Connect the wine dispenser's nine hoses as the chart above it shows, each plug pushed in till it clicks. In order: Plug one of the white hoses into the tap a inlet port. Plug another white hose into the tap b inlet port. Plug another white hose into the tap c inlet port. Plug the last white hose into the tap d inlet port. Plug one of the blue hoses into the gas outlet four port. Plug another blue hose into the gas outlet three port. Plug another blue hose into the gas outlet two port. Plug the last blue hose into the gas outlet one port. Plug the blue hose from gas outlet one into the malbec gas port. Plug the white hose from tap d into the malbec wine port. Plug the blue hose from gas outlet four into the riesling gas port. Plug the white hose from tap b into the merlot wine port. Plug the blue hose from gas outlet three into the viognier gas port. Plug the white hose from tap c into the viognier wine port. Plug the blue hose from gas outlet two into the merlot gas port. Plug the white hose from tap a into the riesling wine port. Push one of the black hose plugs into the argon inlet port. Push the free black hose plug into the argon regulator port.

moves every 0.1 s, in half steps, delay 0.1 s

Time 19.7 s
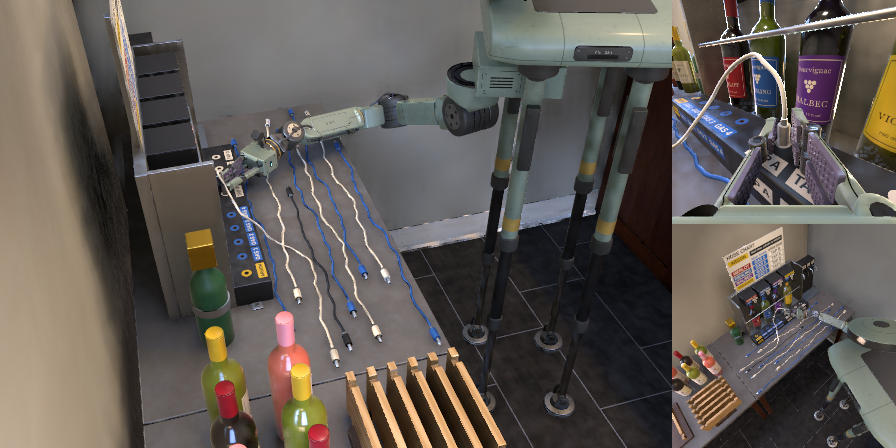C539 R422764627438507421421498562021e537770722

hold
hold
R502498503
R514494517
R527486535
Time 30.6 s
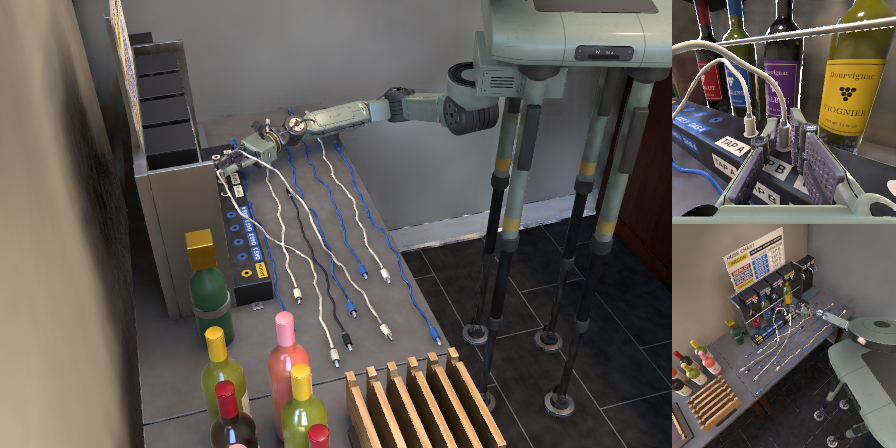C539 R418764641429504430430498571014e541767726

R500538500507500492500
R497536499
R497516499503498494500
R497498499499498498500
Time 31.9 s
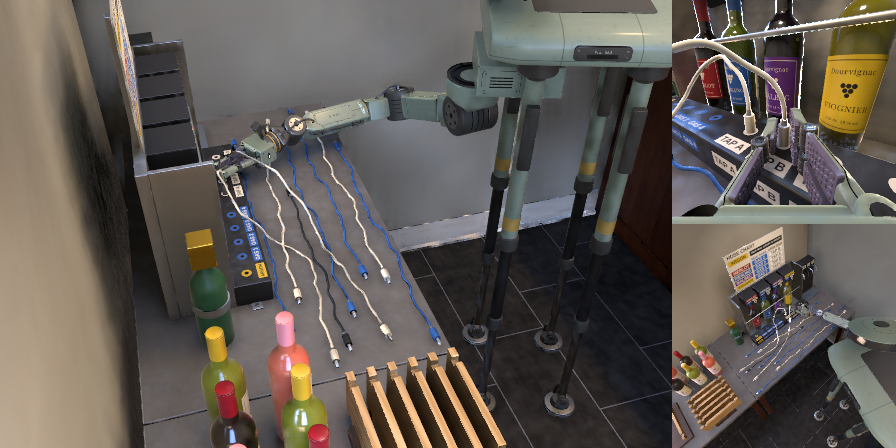C539 R418765641429505429429499571014e541766727

hold
hold
R500500500
hold
R500500500500500500513
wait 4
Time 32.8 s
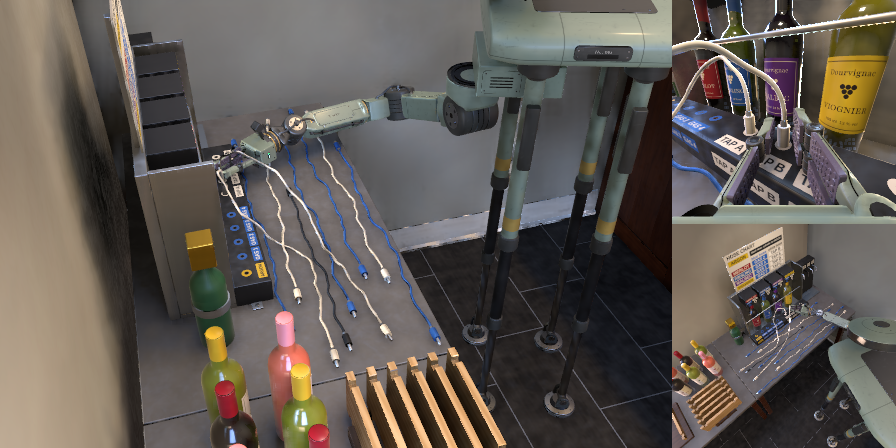C539 R418764641429505429429499571027e541766727

hold
R505498504
R520494519498500501500
R536484535500500500500
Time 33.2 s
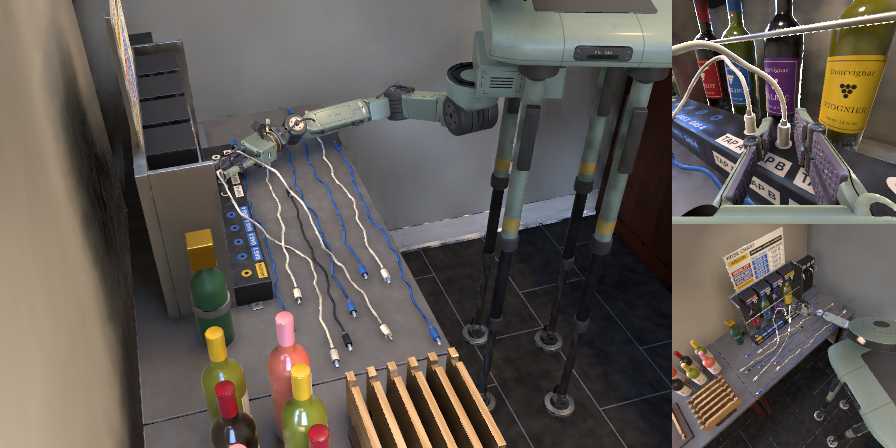C539 R420764642429505429429499571027e543767727

R548466549508494493500
R551452558519486485506
R541452576531478473500
R529464592541472467514
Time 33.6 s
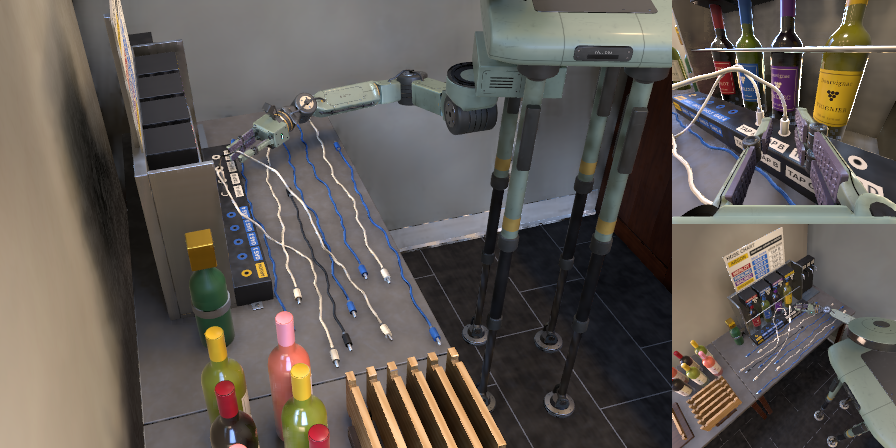C539 R429757653435516426425498566031e551757734

R520480604547468466500
R515494611550466467516
R512502610551468469500
R510506611553468472500
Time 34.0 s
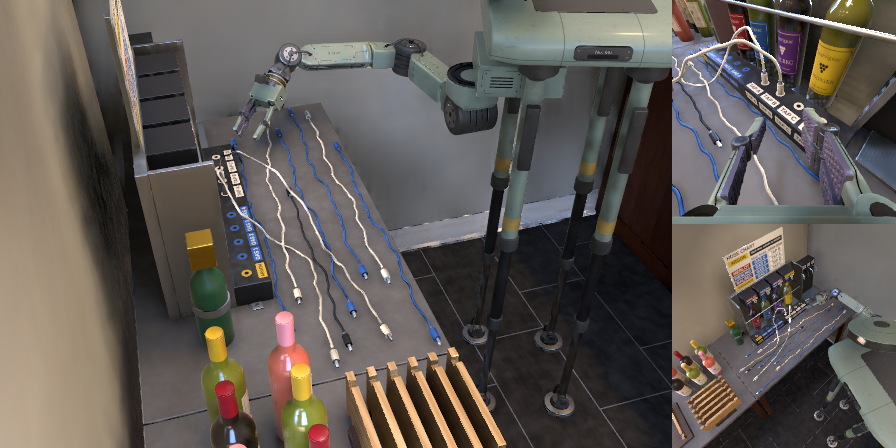C539 R434754678464560428410499544053e545729736

R512506615556468477500
R511506613555468480500
R511504616557468484500
R511506616559468487500e452438456
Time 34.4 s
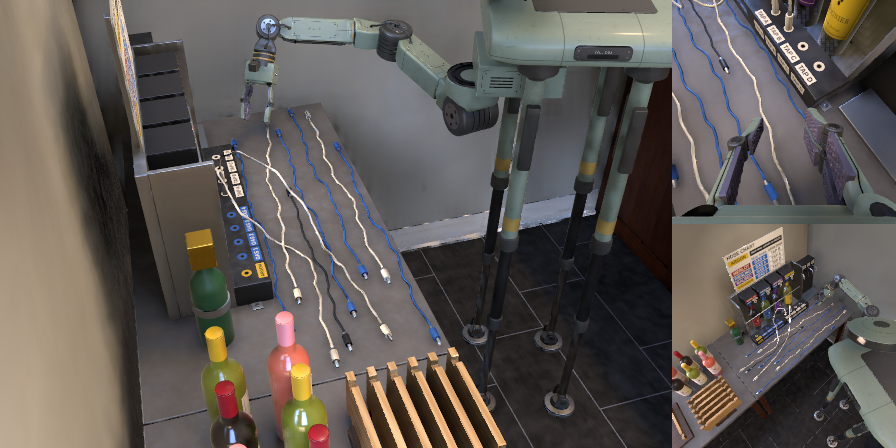C539 R436755702488587453402499522052e533714728

R511510616560468491500e468446463
R510516611559468494500
R508540599558470497500
R505558578550474499500
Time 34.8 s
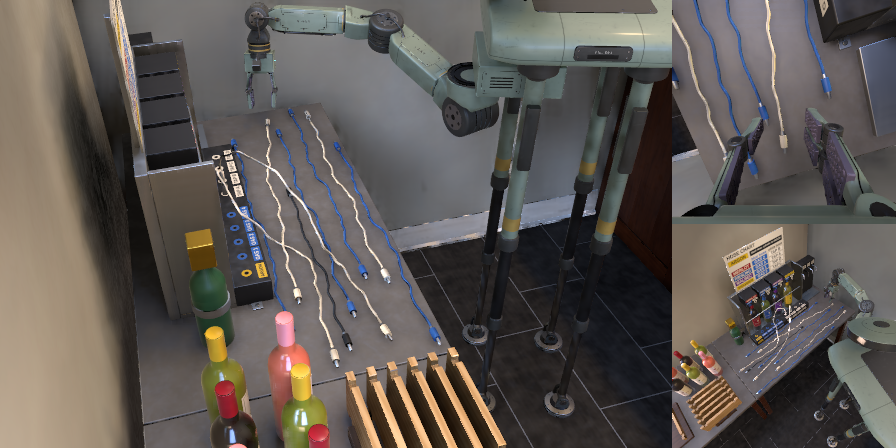C539 R438758723499599485400499502052e529707723

R502562547532484500500
R499550519
R499528503
R500508500
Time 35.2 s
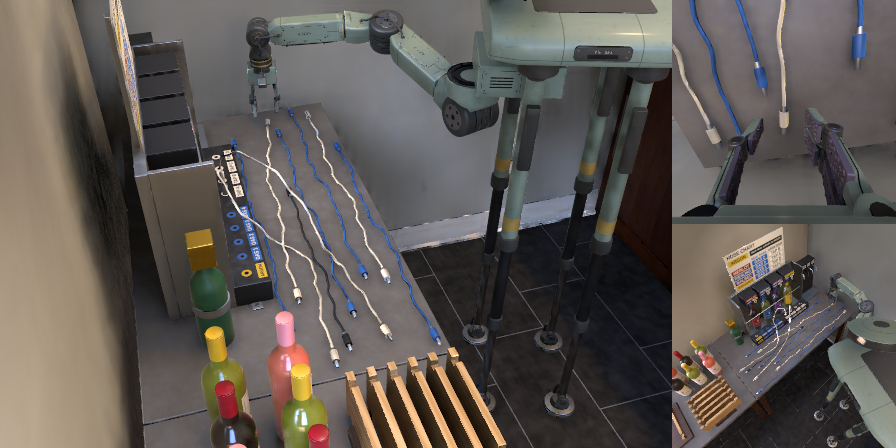C539 R439770731499600504400500492052e529708724

R500500500
hold
R500504500500500500469
R500512500
R500522500
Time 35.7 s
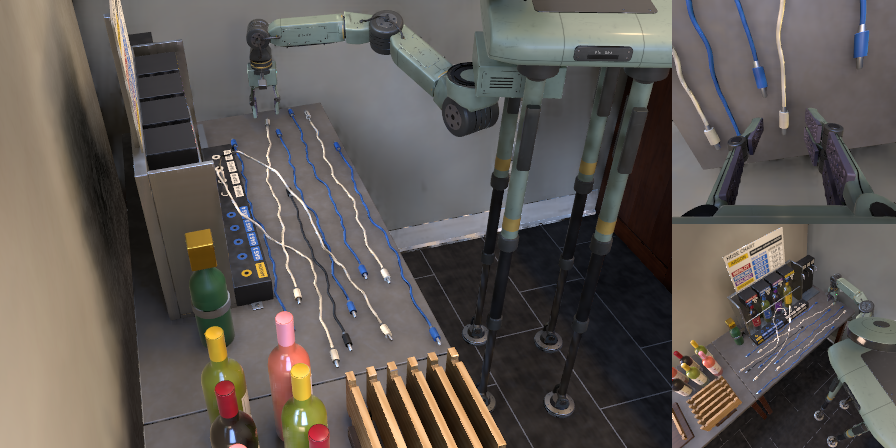C539 R439770731499600504400500492050e529708724

R499528498
R499530498500498500500
R500528500
R501528502
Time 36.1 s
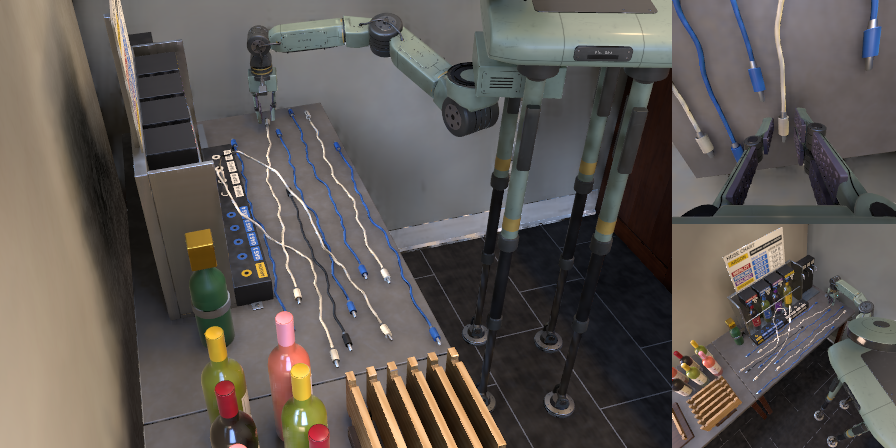C539 R439776731499600504400500492022e529711724

R501526502
R500520500
R500510500
hold
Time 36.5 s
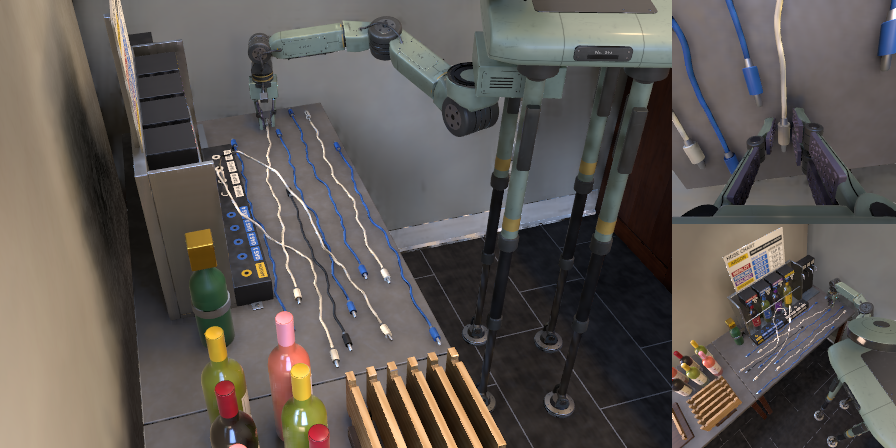C539 R439781731499600504400500491021e529713725

hold
R500500500500500500479
hold
hold
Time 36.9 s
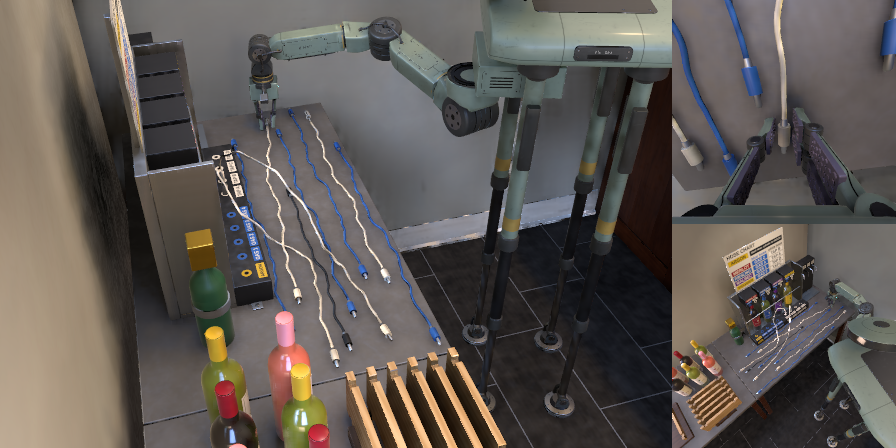C539 R439781731499600504400500491020e529713725

hold
hold
hold
hold
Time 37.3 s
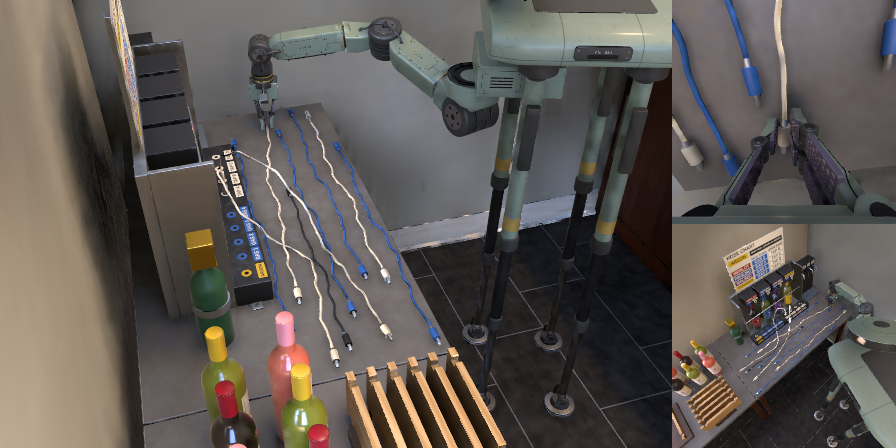C539 R439781731499600504400500491014e529713725

hold
hold
hold
hold
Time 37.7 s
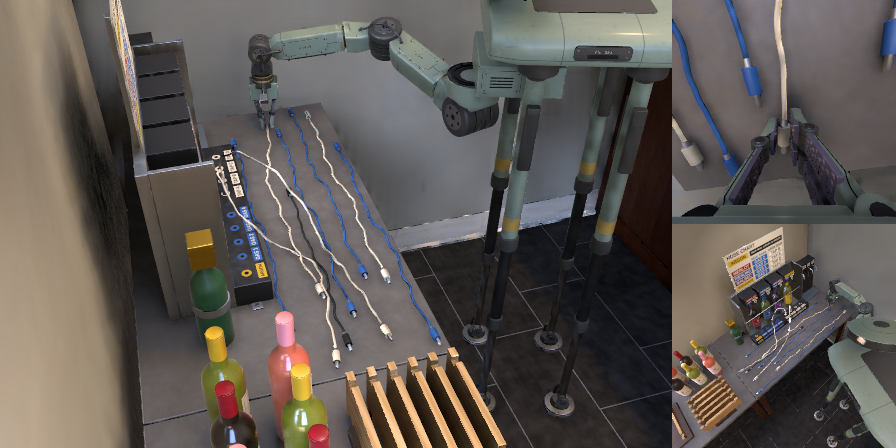C539 R439781731499600504400500491014e529713725

hold
R501474497
R502450492497500499500
R501432486484500500500
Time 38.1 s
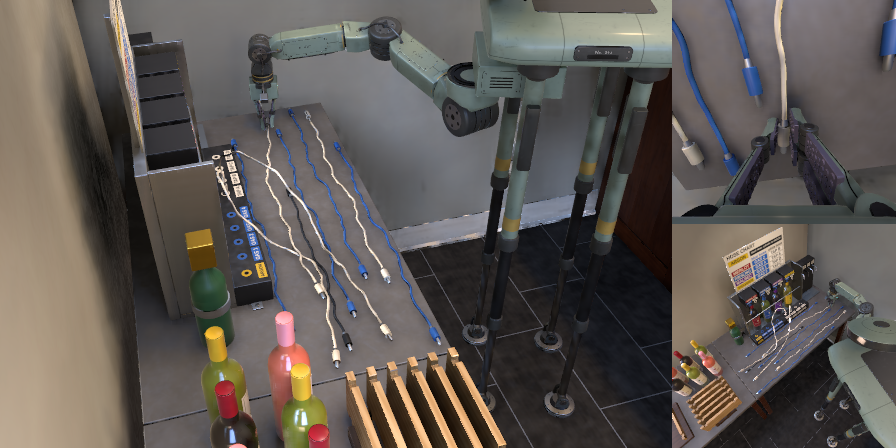C539 R439780731499600504400500491013e529712725

R500430479469500497500
R497430474463500496500
R493430467461500497500
R490432462461504497500
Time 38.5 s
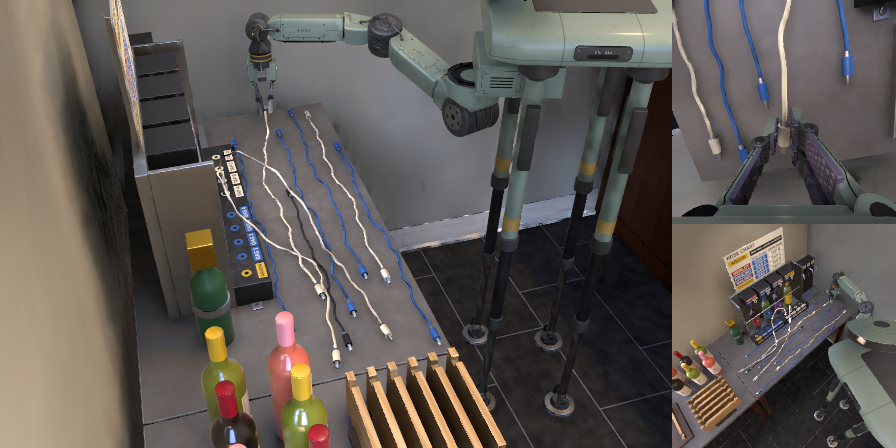C539 R439765727501599486400500491013e528710723

R488438459461508497500
R484448456462512498500
R481452454465516499500
R480458449466518501500
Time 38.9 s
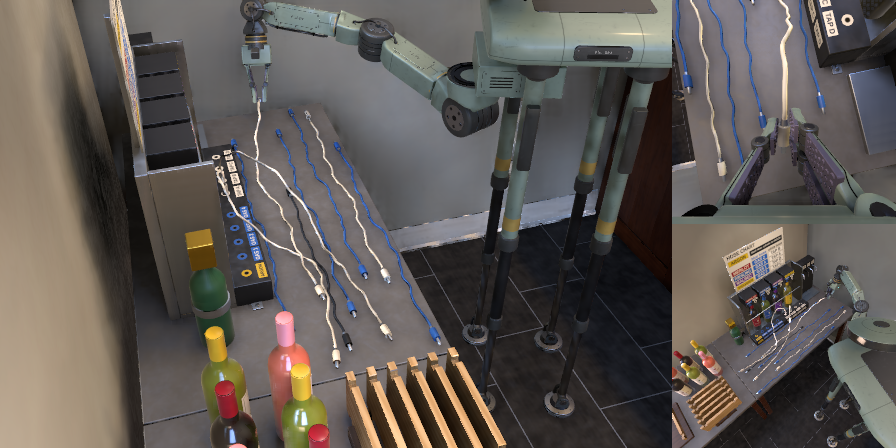C539 R436750717500590456400499498013e520712718

R479464443464518502500
R482472439465518504500
R484476435464518505500
R490482434465518506500
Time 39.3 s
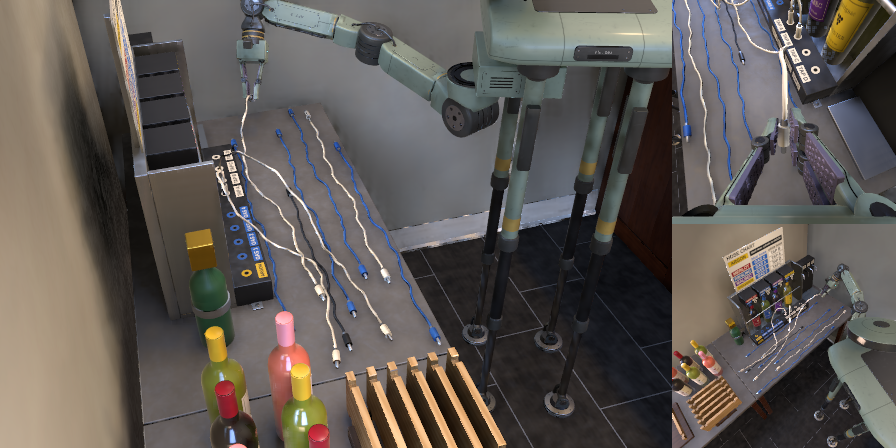C539 R431743705491576436401499512013e523716721

R492488433465518506500
R497496430464518509500e555546545
R500500431464518509500
R504504431465518511500
